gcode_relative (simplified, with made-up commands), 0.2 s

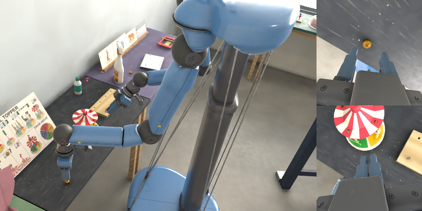R 378 -87 113, 59 23 -78, 34 -94 -2, 6. L 480 283 69, 1 -4 -100, 15 -99 4, 46. Base. Camera 162 1113 1141, -1 -78 -62, -99 -8 12

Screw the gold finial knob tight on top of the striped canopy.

T1 G91 G1 X0.0 Y0.0 Z0.0 A0.0 B0.0 C0.0 S8.2
T2 G91 G1 X1.1 Y6.5 Z-4.8 A1.5 B0.3 C1.3 S46.2
